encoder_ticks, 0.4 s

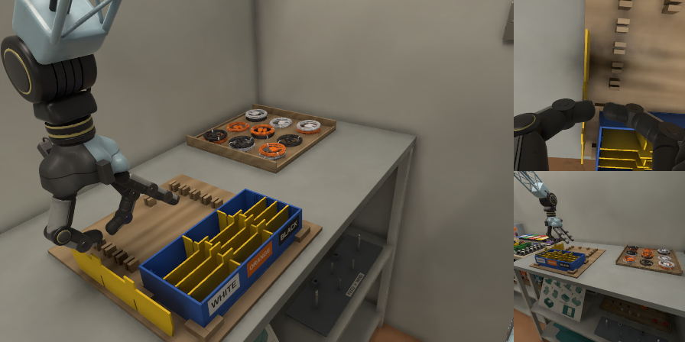R joints -44 43 -26 95 24 47 90, 700 314 967, 0 0 -100, 14 -99 0, 9, tips 0 -18 158, 30 125 157, 0 15 160, -30 125 157. Torso joints 549. Base. Camera 180 476 1339, 62 -62 -49, -73 -68 -5
1545,2540,1753,3129,2323,2585,3073,9,0,-18,158,30,125,157,0,15,160,-30,125,157,549,0,0,2048

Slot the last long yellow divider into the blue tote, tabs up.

1536,2556,1759,3115,2333,2579,3094,10,0,-17,158,30,125,157,0,15,160,-30,124,158,549,0,0,2048
